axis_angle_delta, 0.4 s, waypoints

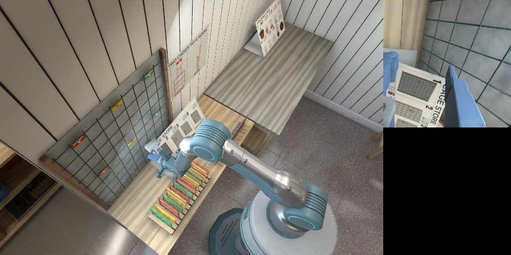R 712 73 254, 79 -1 -62, 62 0 78, 90. Base. Camera 263 392 1467, 27 -42 -87, -82 -57 2

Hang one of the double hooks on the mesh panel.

position: 0.5 0.1 -2.1; rotation: 0.27 -0.86 -0.43 1.2
base: 0.0 0.0 0.0
